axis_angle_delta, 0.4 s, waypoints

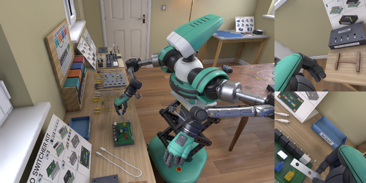R 495 -55 92, 1 3 -100, 100 -5 1, 1, tips 16 35 124, 16 57 125, 7 46 63, -10 43 56, -22 42 50. L 421 430 203, 1 0 -100, -92 -39 -1, 22, tips 15 -28 124, 24 -65 125, 7 -65 125, -10 -40 66, -21 -39 59. Base. Camera 713 768 805, -31 -78 -54, -93 37 1

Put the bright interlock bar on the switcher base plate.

right position: 0.3 7.6 -0.1; rotation: 0.02 -0.03 -1.00 8.5; gripper: 0.0; thumb: 0.1 1.3 -0.4; index: 0.2 -1.4 -0.5; middle: 0.0 -0.1 0.0; ring: 0.0 0.0 0.0; little: 0.1 0.0 0.0
left position: 0.0 0.0 0.0; rotation: -0.95 -0.20 -0.25 0.1; gripper: 2.2; thumb: 0.0 0.0 0.0; index: 0.0 0.1 0.0; little: 0.0 0.0 0.0
base: 0.0 0.0 0.0
